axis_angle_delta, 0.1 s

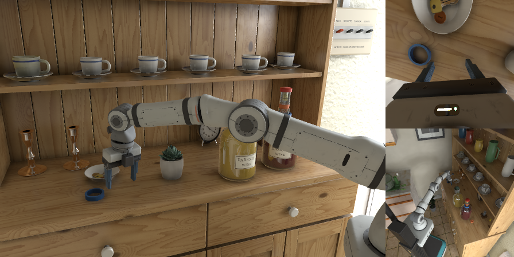R 848 -38 41, 14 -9 -99, -51 -86 0, 78. Base. Camera 339 780 521, 30 -90 -31, -95 -31 1

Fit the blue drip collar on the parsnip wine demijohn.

position: 0.6 0.7 0.5; rotation: -0.41 -0.83 0.37 2.7
base: 0.0 0.0 0.0
